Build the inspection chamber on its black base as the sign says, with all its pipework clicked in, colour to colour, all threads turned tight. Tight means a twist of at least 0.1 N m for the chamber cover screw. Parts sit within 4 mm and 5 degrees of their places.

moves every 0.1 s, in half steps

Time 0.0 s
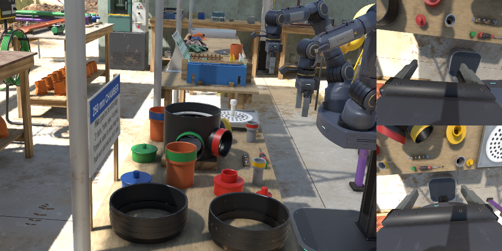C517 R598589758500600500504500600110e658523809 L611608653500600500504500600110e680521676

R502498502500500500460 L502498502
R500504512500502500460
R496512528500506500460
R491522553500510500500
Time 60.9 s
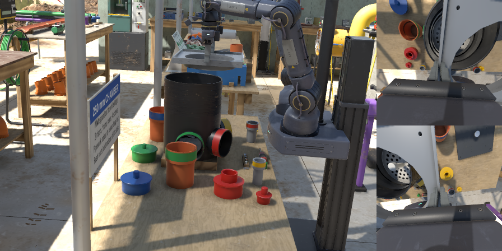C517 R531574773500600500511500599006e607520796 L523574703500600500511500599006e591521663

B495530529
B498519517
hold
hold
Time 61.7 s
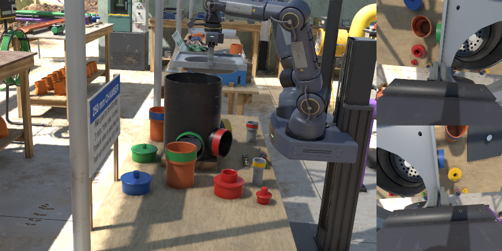C517 R529574759500600500505500600006e603520785 L525574688499600500505500600006e595521652

hold
R486506502 L486504502500500500500
R469514504 L467512504
R449524505 L447522505
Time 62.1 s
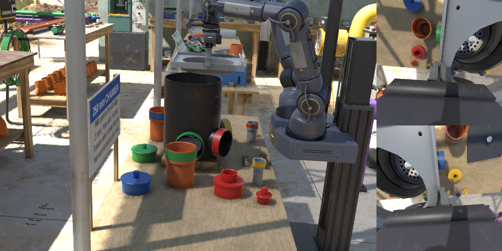C517 R527575759500600500506500600006e600521784 L523575688499600500506500600006e592522653

R441526506 L439524506500500500500
R447524505 L445522504
R463516503502502502500 L461514505500500500500
R484506502 L482506501
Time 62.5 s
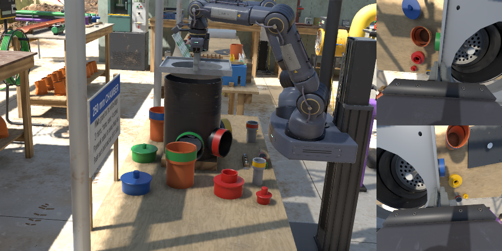C517 R515581760500600500506500600006e591524781 L510581689499600500506500600006e583526657

R496500499
hold
hold
hold
hold
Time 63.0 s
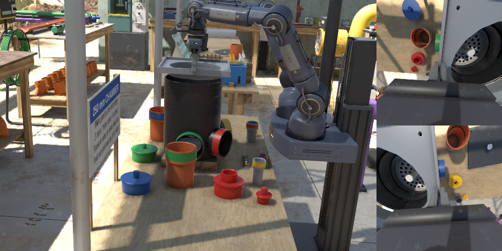C517 R514582760500600500506500600006e590525781 L510581689499600500506500600006e582526657

hold
R504504503502502500500 L504506503502500498500
R505512505504502499500 L503514505
R505516505 L503518505
R504518503 L503518505500500498500
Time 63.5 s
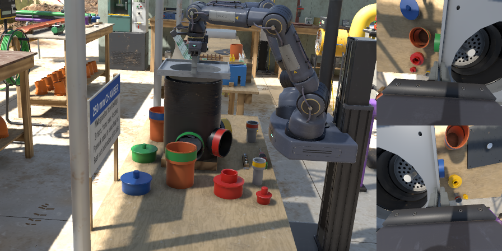C517 R514584761501600501507499600006e590525781 L510584690500600500507500600006e582526657

R504518503 L504516503
R502516500 L502514500
R502510500 L502510500
hold
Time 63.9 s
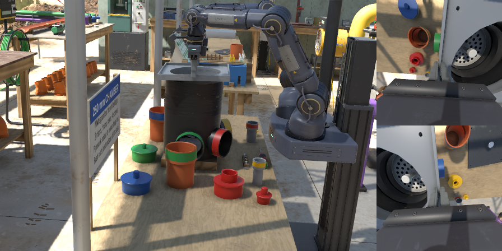C517 R514587761502600501507499600006e590525781 L510587690501600500507500600006e581527657

hold
hold
hold
hold
R502506500 L504506501
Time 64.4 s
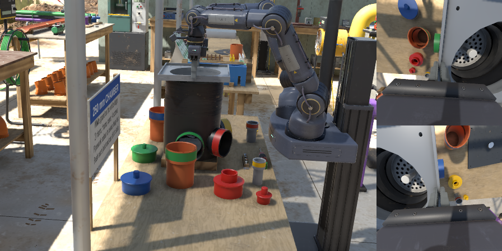C517 R515588761501600501507499600006e590525781 L510588690500600500507500600006e581527657

R502516500 L504514501
R502520500 L502518500
R502516500 L502514500
hold
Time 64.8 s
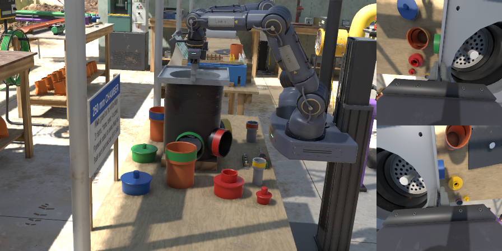C517 R514591761499600501507499600006e590525782 L509591690499600500507500600006e581527657

hold
hold
R504504499499500494519 L504504499501500496519
hold
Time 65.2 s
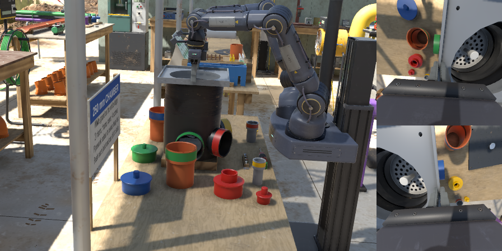C517 R514591761499600501507499600006e590525782 L510591690499600501507499600006e581526657

hold
R504504499501500496500
hold
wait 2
R502502498
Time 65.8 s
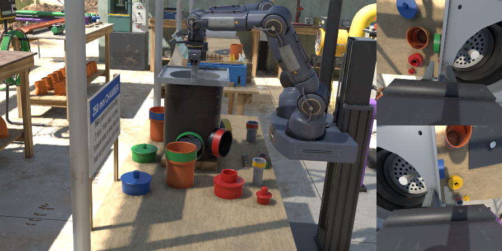C517 R515591761501600501507499600025e589525782 L510592690500600501507499600025e581527657

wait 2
R502484498500500500537 L502484502
R502466500 L502468500
R501452506 L503460490
R502456516500504500500 L503466478
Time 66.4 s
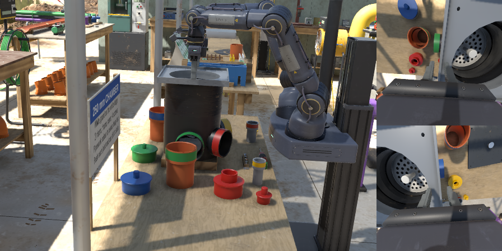C517 R514586761501600501507499600046e590525781 L510587690500600501507499600025e581526657

R501478535500510498500 L500480460
R499506552502514498500 L498498439
R496528574502518498500 L497508417
R496540588502522498500 L497508403
